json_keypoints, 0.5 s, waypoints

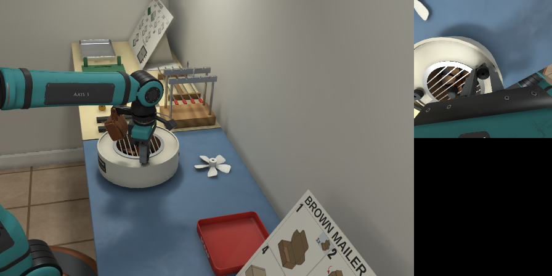R 351 231 109, 0 0 -100, -10 -99 0, 27. Camera 504 -803 837, 2 85 -53, 100 2 8
{"arm": {"points": [350.7, 231.0, 228.6, 353.6, 254.4, 108.6, 348.7, 207.9, 108.5]}}

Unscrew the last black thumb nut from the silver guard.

{"arm": {"points": [350.0, 232.1, 227.8, 358.1, 259.5, 107.8, 342.6, 204.9, 107.7]}}
